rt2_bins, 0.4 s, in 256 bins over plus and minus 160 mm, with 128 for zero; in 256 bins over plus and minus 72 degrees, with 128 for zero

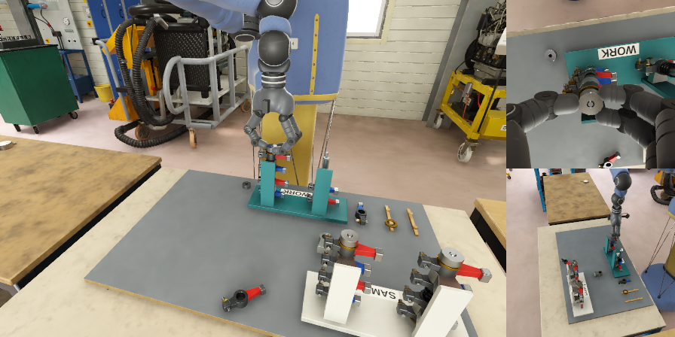R 678 -160 192, 0 0 -100, 47 88 0, 19, tips 0 -24 158, 15 18 160, -15 17 159. Base. Camera 1342 -215 525, -86 0 -51, 1 100 -1

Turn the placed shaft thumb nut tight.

0 128 126 128 128 128 54 248 128 128 128 128 128 128 128 128 128 128 128 128
